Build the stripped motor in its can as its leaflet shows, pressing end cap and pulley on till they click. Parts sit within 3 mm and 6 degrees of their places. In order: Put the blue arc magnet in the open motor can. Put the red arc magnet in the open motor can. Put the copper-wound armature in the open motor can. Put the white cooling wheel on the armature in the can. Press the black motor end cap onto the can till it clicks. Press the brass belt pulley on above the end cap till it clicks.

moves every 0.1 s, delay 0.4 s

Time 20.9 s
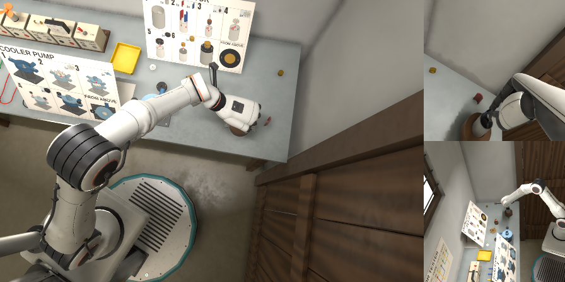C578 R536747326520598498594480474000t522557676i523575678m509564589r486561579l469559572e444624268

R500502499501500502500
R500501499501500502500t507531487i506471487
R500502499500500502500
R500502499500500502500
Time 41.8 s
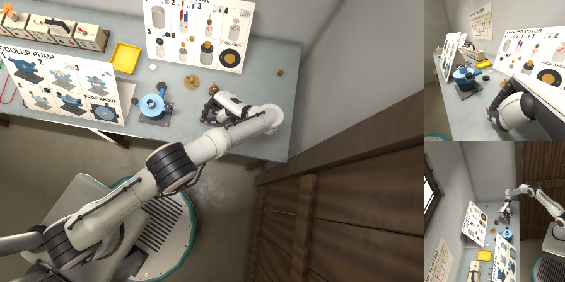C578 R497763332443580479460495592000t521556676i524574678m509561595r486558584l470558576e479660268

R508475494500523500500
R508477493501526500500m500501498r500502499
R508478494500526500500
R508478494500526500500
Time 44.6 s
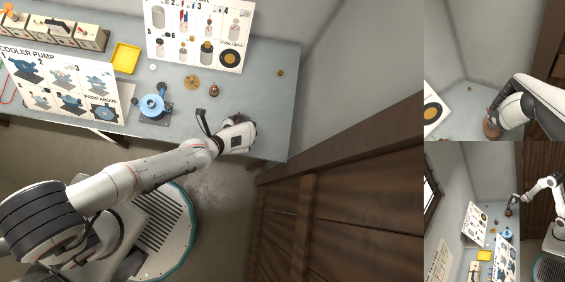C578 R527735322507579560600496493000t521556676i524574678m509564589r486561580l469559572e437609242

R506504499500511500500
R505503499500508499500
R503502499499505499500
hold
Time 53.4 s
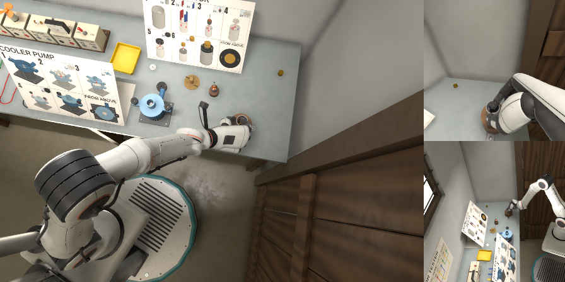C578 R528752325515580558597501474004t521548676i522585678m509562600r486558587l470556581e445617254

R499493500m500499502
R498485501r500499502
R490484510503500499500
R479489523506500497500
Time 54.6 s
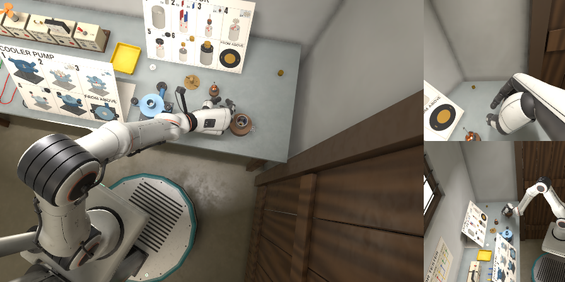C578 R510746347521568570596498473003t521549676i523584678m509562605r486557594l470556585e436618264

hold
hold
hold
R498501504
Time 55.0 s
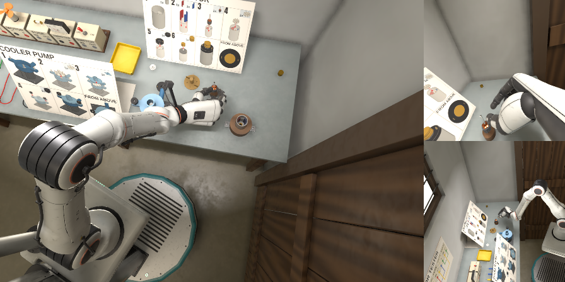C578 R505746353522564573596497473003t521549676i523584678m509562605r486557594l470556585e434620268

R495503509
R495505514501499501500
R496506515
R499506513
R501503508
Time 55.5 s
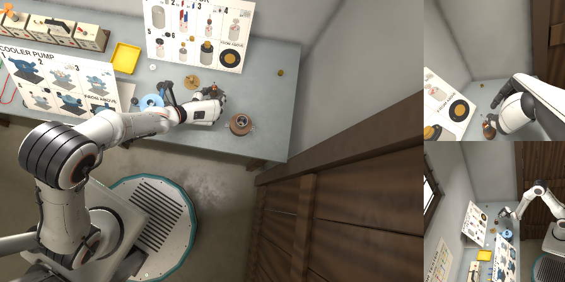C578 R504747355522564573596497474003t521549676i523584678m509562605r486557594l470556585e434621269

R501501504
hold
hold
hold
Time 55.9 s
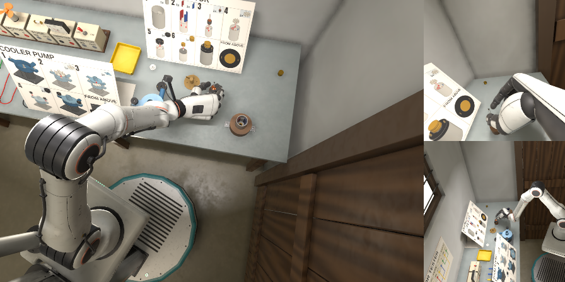C578 R503750361521564574597498474003t521549676i523584678m509562605r486557594l470556585e435624273

hold
Rt500501500i500497500
Rt500504500i500495500
Ri500495500
Rt500503500i500495500
Rt500503500i501495500
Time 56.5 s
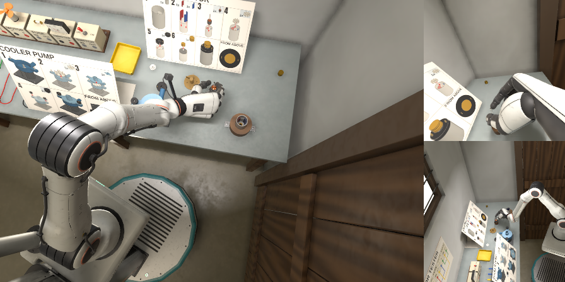C578 R503750361521564574597498474002t521549676i523583678m509562605r486557594l470556585e435624273

Rt500503501i501494500
Rt500503501
Rt500501500i500497499
Rt500503498i500497498m500500497r500500497l500500497
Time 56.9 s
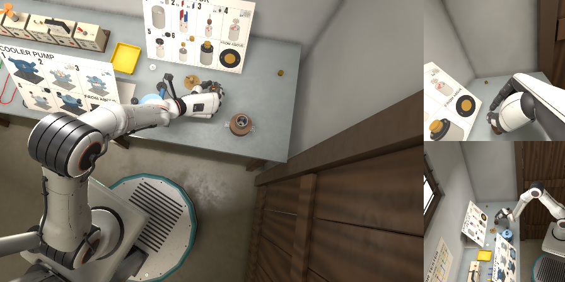C578 R503750361521564574597498474000t521553676i523578679m509562605r486557594l470556585e435624273

Rt500502498m500499495r500500496
Rt500505499i501495499r500500496l501500496
Rm500500496r500501496l501501497
Rm500501497l500501497
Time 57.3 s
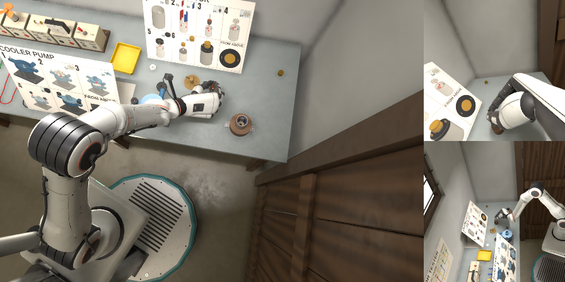C578 R503750361521564574597498474000t521555676i524574678m509562604r486557592l470556583e435624273

Rt500501500i500497499
Rt501500500i500499500m500500501r500500501l500499501
Rt500499500i500501500m500499502r500499502
Rt500498500i500502500
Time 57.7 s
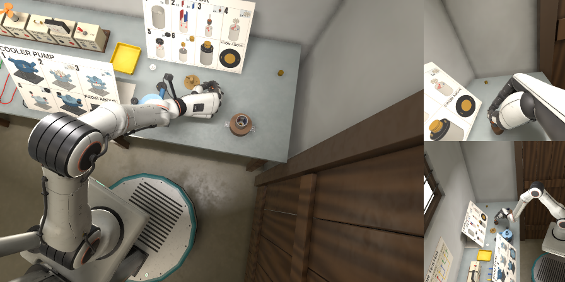C578 R503750361521564574597498474000t521558676i524572678m509562598r486558587l470557579e435624273

Rt500497500i500503500
Rt500496500i499503500
Rt500493500i499508500m500500501r500500501l500500501
Ri498510500m500500503r500500503l500500502
Ri499508500m500500503l501500503
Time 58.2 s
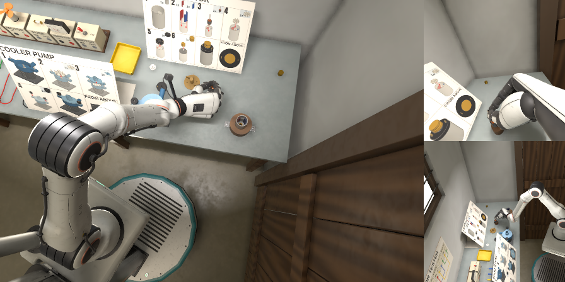C578 R503750361521564574597498474000t521556676i524574678m509561600r486557589l470556580e435624273

Rm500500503r499500503
Ri500501500m500501502l501500502
Rl500500501
Rr500500501
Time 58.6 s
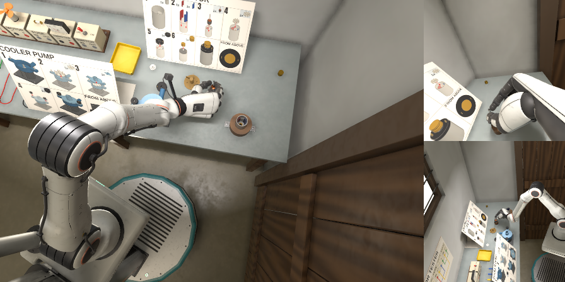C578 R503750362521564574597498475001t521549676i522583678m509561603r486557592l470555582e435624273

Rm500500501
hold
hold
R502501500
R503504501
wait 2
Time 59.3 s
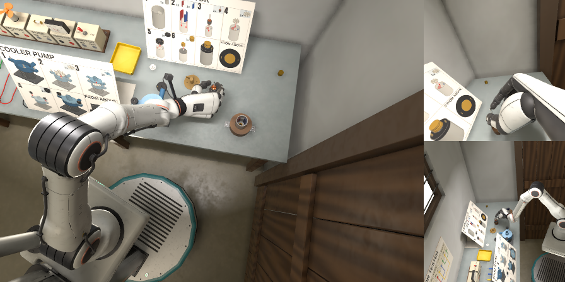C578 R503750361521564574597498475003t521549676i522584678m509562606r486557594l470555584e435624273

R500499498
hold
hold
hold
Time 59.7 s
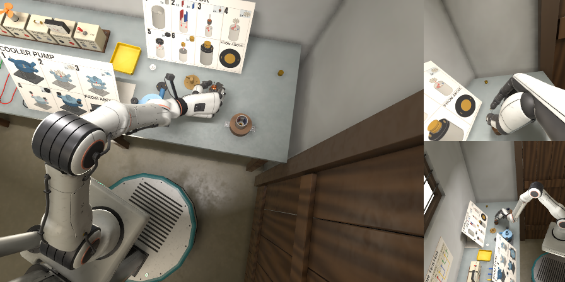C578 R504751362521564574597498474003t521549676i522584678m509562606r486557594l470555584e436625274

Rt500503500i500496500
hold
Rt500503500i500496500
Rt500503500i500496500
Ri500496500
Rt500503500i500495500
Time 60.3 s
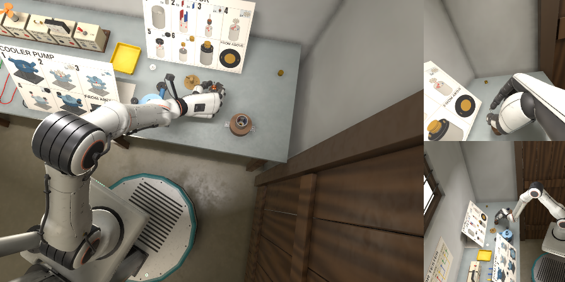C578 R504751362521564574597498474000t521552676i523581678m509562606r486557594l470555584e436625274

Rt500499500i500499500
Rt501503499i501496498m500500497r500501498l501500498
Rt501504499m500499495r500500496l501501496
Rt501506499i501496499r500500496
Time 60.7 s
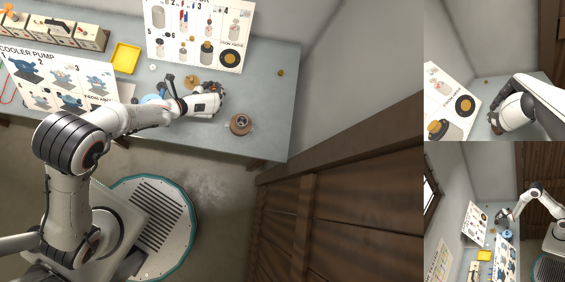C578 R504751362521564574597498474000t521553676i523578679m509562606r486557594l470555584e436625274

Rt500505499m500500495r500500496l501501496
Rm500500496r500500496l500501497
Ri500495498m500500496r500501496l500501497
R500494499m500501497l500501498
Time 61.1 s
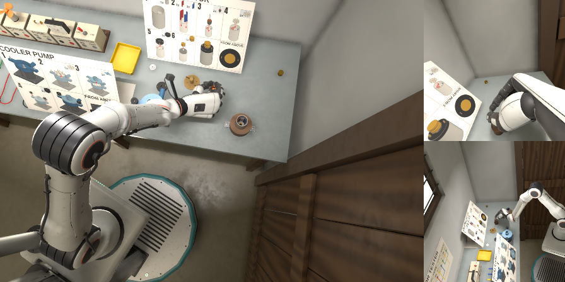C578 R504751362521564574597498474000t522554676i523577678m509561601r486557590l470556581e436625274

R500486499
R501477498500501500500m500501498r500502498
R503470495500503500500
R507466488500506500500
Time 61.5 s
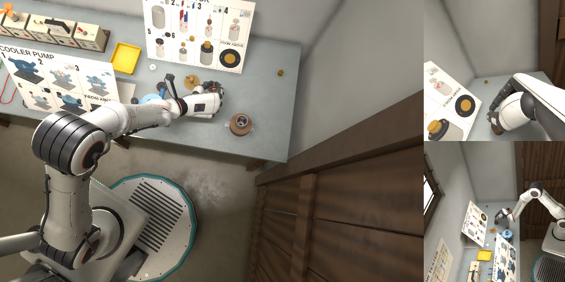C578 R504751362521564574597498474000t521554676i523577678m509562596r486558586l469558577e435625274

R512463480500510499500
R517464472500514499500
R522469466499516500500
R526479462499517500500
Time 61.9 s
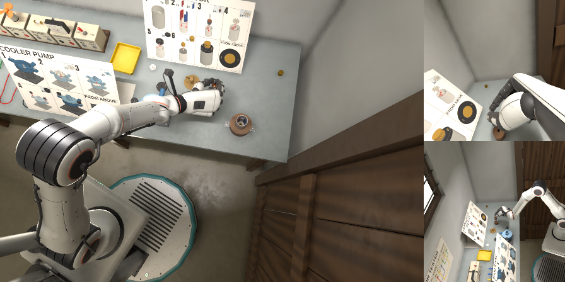C578 R506739359524564573595498470000t521554676i523577678m509563595r486559584l469558577e432618266

R527489459500516500500
R527495459500515499500
R528498459500515499500
R524499465499513500500
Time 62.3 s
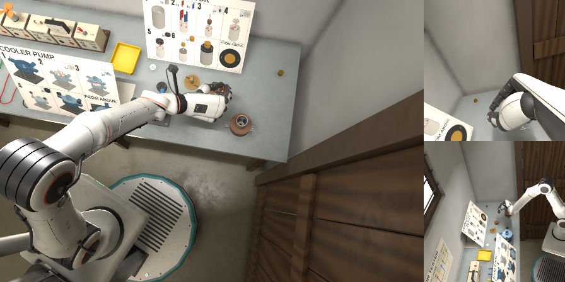C578 R515726345539564566586498450000t521554676i523577678m509563595r486559584l469558577e428612257

R518500473499510500500
R510499483500507499500
hold
hold
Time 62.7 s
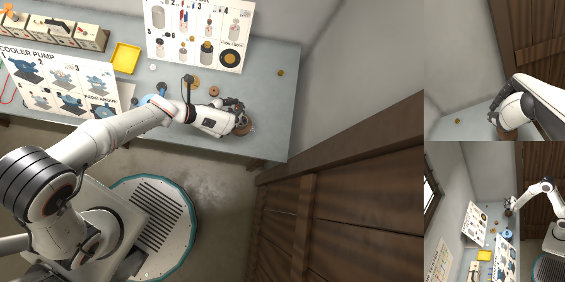C578 R528725327552565556574498433000t521554676i523577678m509563595r486559584l469558577e431612254

R500500499
hold
hold
hold
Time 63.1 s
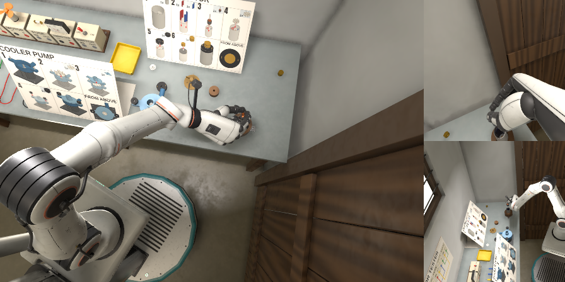C578 R530725324555564554571498429000t521554676i523577678m509563595r486559584l469558577e431612254

hold
R500504499
R500510499
R500514499
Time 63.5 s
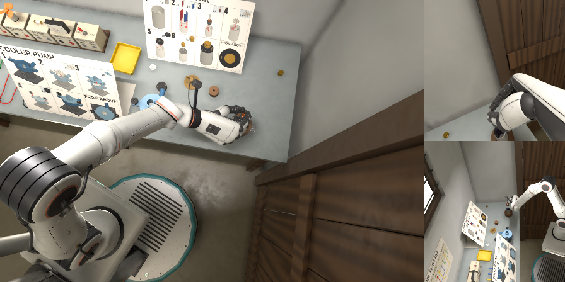C578 R530726324555564553571498429000t521554676i523577678m509563595r486559584l469558577e432612255

R500516499
R500517498
R499516499
R499515499t502505498i501496499
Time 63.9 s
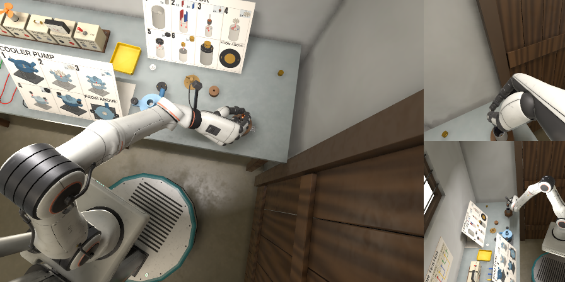C578 R531730324555564553571498429000t521554676i523577678m509563595r486559584l469558577e433614257

R499513499
R499512498
R499511499
R500511499
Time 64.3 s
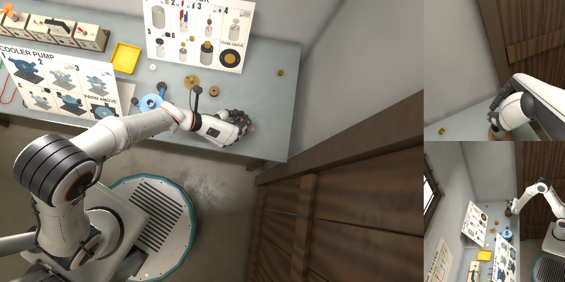C578 R531738324556564553571498429000t521554676i523577678m509563595r486559584l469558577e437617262

R500511499
R499511498
R499510498
R499510499
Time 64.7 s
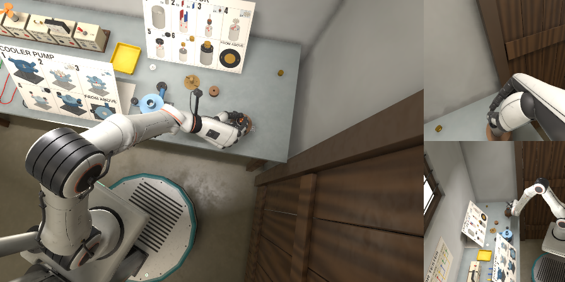C578 R531743324556564553571498429000t522554676i523577678m509563595r486559584l469558577e439620265

R500509499
R499505499
hold
hold
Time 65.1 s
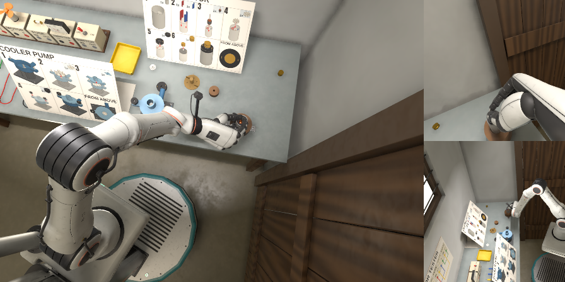C578 R531748324556564553571498429000t522554676i523577678m509563595r486559584l469558577e441623268

hold
R500499499t501503500i500497499
Rt500501500i500499500
Rt500499500i500501500
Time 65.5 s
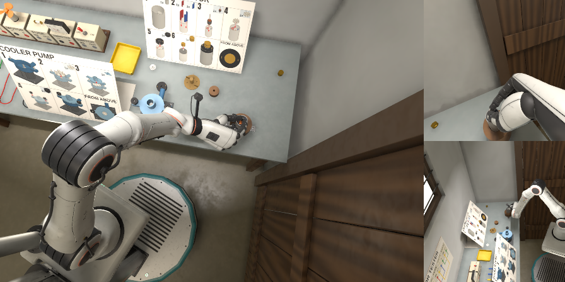C578 R531750324556564553571498429000t522554676i523577678m509563595r486559584l469558577e441624269

Ri500501500
Rt500498500i500502500
Rt500497500i500503500
Rt500497500i499504500
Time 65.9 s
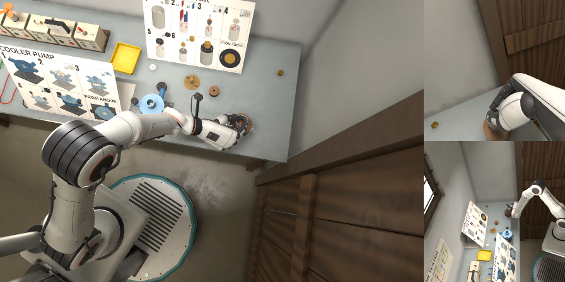C578 R531750324556564553571498429000t521553676i523578678m509563595r486559584l469558577e441624269

Rm500500501r500500501
Ri499504500m500500503r500499503l500498503
Rt500499500l500498505
Rm500500503r499499503l501499506
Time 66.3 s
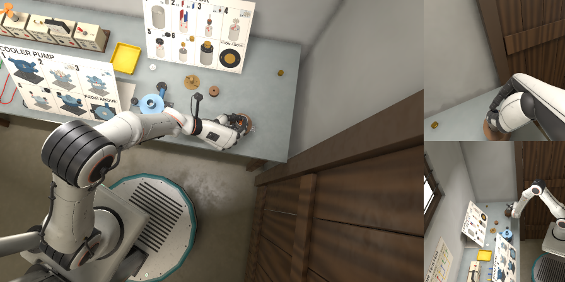C578 R531750324556564553571498429000t521551676i523580678m509563595r486559584l469558577e441624269

R499494498m500500503r499500503l501499503
R498487498m500500503r500500503l501500503
R497481496m500500503r500500503
R496478495m500500503r500500503
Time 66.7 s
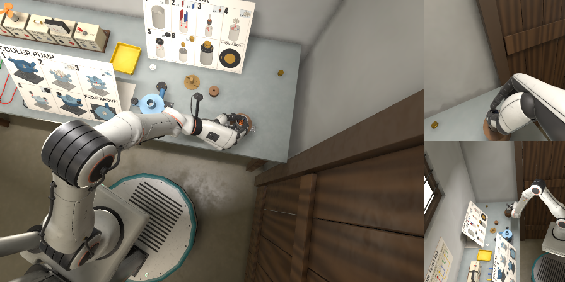C578 R531750324556564553571498429002t521550676i522584678m509563598r486558587l469556581e441624269

R496480495m500500503r500500503
R496485496m499500503r500499502
R498492497
R499497499m500499502
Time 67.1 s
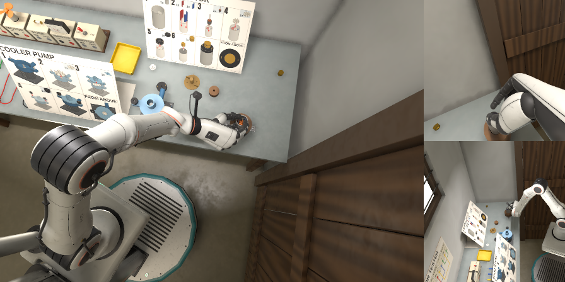C578 R529741323555564553571498429003t521549676i522584678m509563602r486558592l470556584e438619264

hold
hold
hold
Rt500493502i499509502
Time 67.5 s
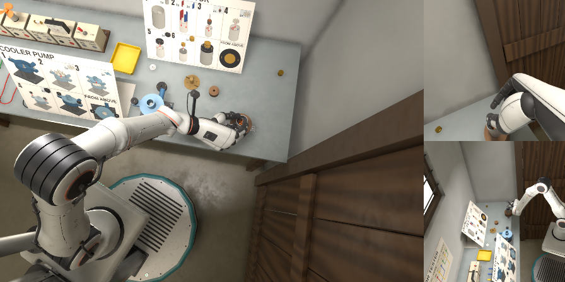C578 R528739322555564553571498429002t521549676i522584678m509562605r486557593l470556584e436617261

Rt499473505i498530504
Rt500455503i498547501
Rt501451498i499547496
Rt501461494i501534494
hold
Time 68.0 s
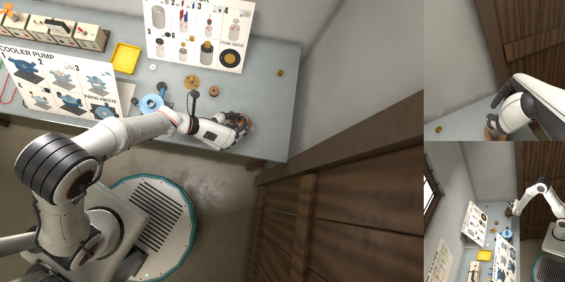C578 R528739322555564553571498429031t521532680i521605682m509562606r486557593l470556584e436617262

hold
hold
hold
hold
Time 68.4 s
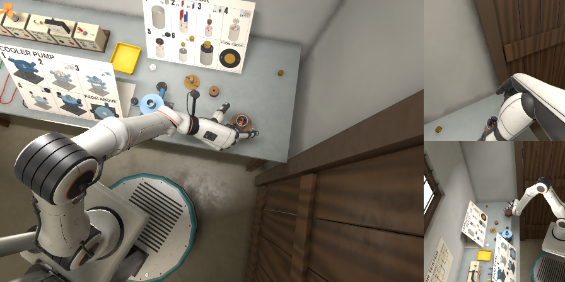C578 R528739322555564553571498429098t522485675i521649676m509562606r486557593l470556584e436617262

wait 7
R499499500500499500500t500503501i500499500
R496497502499495501500t500512502i500494502
R493496505498490502500t500517502i500489502
R489494509496483504500t500514500i500485501
R485492513494478504500t500510500i500488500
R481492514493475504500t500510500i500490500
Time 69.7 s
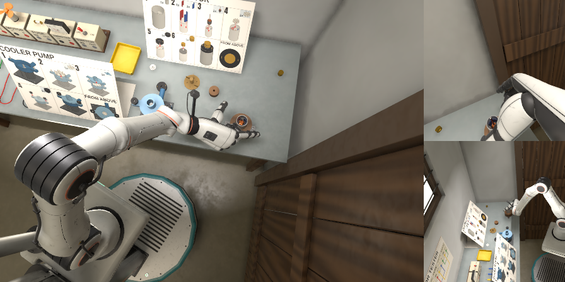C578 R528739323553565554573497432094t522488676i521647677m509562606r486557593l470556584e436616261

R480493516493473504500t500513500i500489500
R481495516493473503500t500511500i500488500
R482496516493474503500t500510500i500489500
R483497515493476502500t500508495i500488493
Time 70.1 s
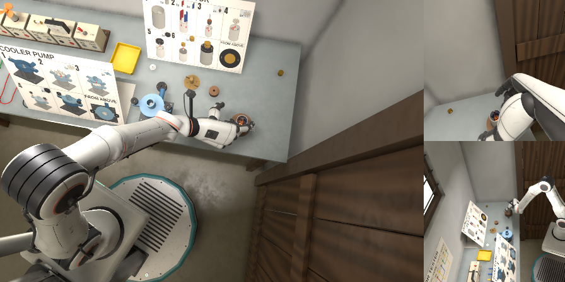C578 R522737328536571561588497452071t522504677i521631678m509562606r486557593l470556584e433612252

R485497513494479501500t500509489i500488487
R487498512495481501500t500508485i502488480
R489499511496483500500t500504490i502490485
R490500509497486500500t501505489i502490492
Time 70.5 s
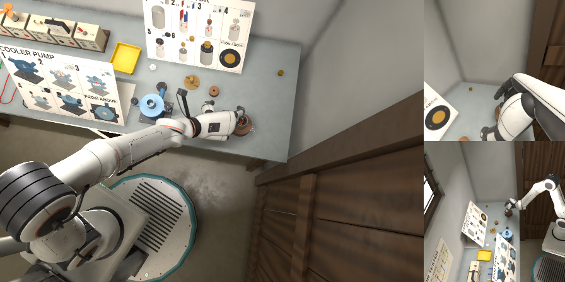C578 R512736336509579561599497489049t522518677i521616678m509562606r486557593l470556584e431609246

R490500509497487500500t502509492i501490499
R490500509497488500500t502513494i501495500
R491500508497489500500i500497500
R492500508498489499500
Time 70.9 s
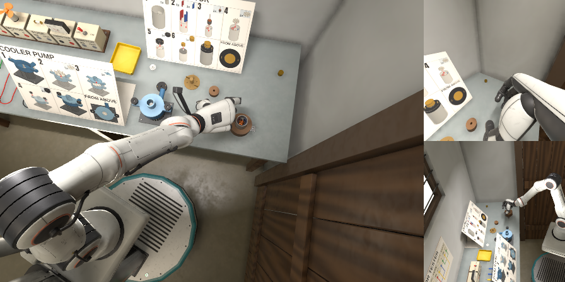C578 R505736341492584554598497519029t522529660i524597656m509562606r486557593l470556584e432609246

R491500508498488499500
R490501509497488499500i500499500
R490501509497488499500
R489502510497486499500t500501500
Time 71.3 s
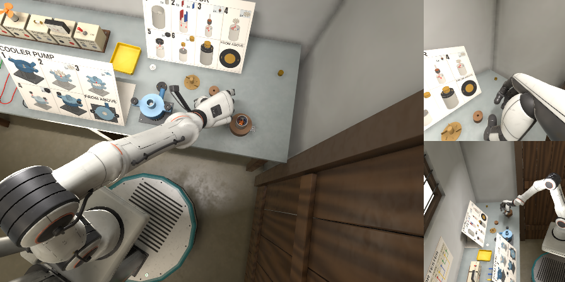C578 R501736345485587547593497536014t524541654i524592656m509562606r486557593l470556584e433610246

R488502511497484498500t500499499i501497499m500500499l500500499
R484503514496481497500t500501500i500499500m500501500l500499500
R481504516495478496500
R480505518495475495500t500501501m500500501l500500501
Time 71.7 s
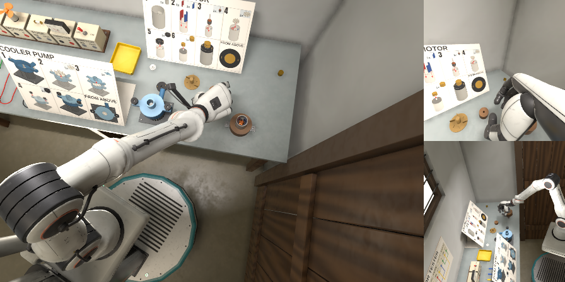C578 R497737349478589539585497553013t524542654i524591657m509562606r486557593l470556584e435611248

R478507519496473494500
R477507519497473493500
R477506519497474493500l501500500
R477506519498474493500
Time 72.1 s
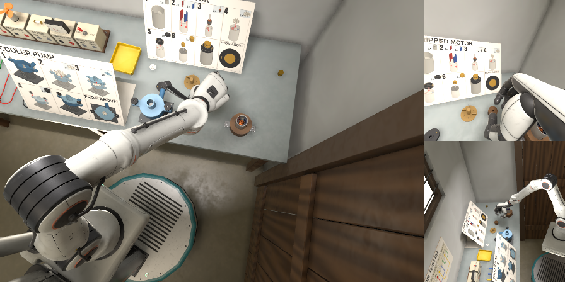C578 R490740354474593527567497574012t524543654i525590657m509562605r486557593l470555585e438614253

R477508519499473493500
R477508518500473493500
R477508518501474493500
R476509518502473492500
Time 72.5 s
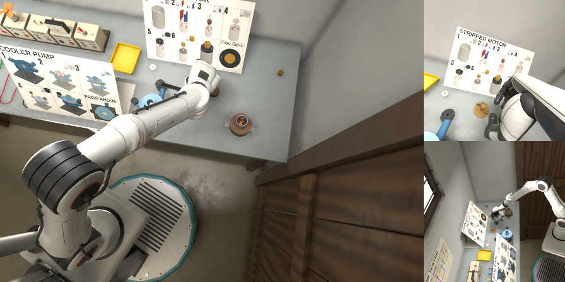C578 R479744363478597509527498596012t524543655i525590657m509562606r486557593l470555585e440618261

R476509517502473493500
R477509517503474493500
R477510516504474493500
R477511516505474494500
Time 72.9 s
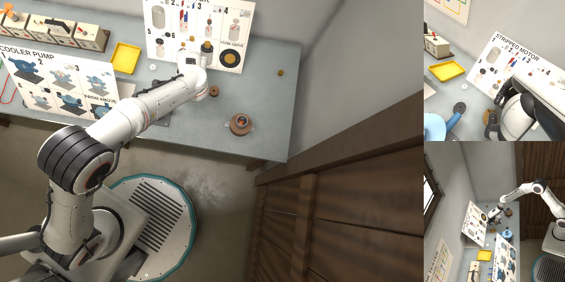C578 R469748371488599501486497599012t524543655i525590657m509562606r486557593l470555585e442624269

R478511516505474495500
R478511515506474495500
R478512515507474495500
R478512515507474496500
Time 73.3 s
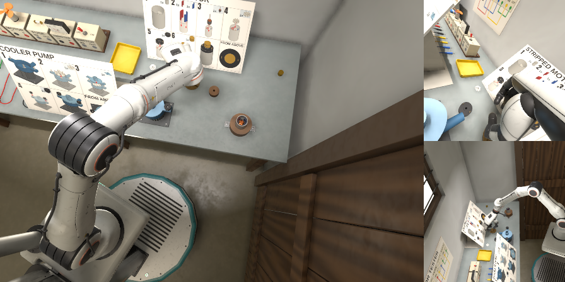C578 R461753377498600501452498588012t524543655i525590657m509562606r486557593l470555585e441630277

R479513514507474497500
R480513514508474498500
R481513513508474498500
R482513513508474499500
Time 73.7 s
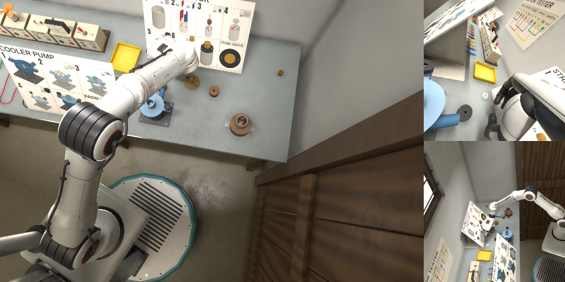C578 R450759385505599512418497557012t524543655i525590657m509562606r486557593l470555585e440638285

R483513512507476499500
R487511510506482500500
R490507507505487501500
R496502502
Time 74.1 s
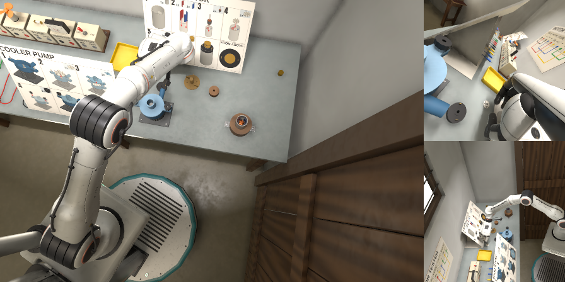C578 R441765392501597525402496520012t524543655i525590657m509562606r486557593l470555585e440649293

R499500499501498500500
R501499499500500500500
hold
hold
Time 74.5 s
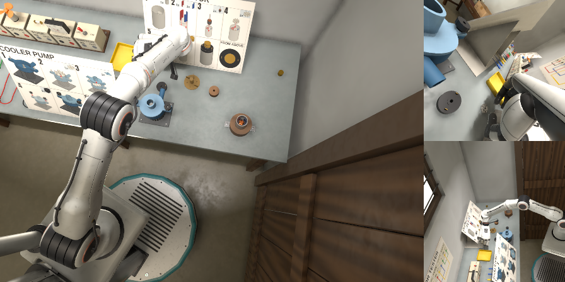C578 R437768396496595531400496499012t524543655i525590657m509562606r486557593l470555585e440657298

hold
hold
hold
R501498498
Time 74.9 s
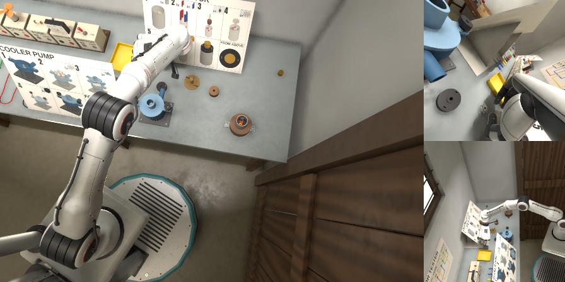C578 R437768396496595531400496499012t524543655i525590657m509562606r486557593l470555585e440657298

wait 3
R500500498
R500501497
R500502496
R500503496
R500503496
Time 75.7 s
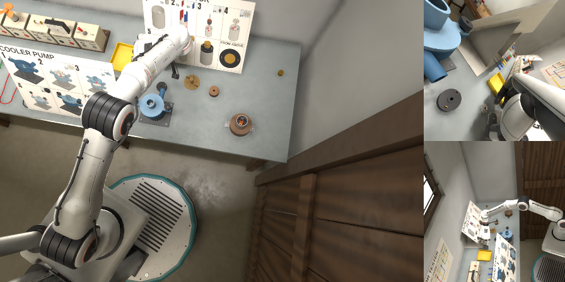C578 R437768396496595531400496499012t524543655i525590657m509562606r486557593l470555585e440657297

R500503495
R500503495
R500503496
R500504497
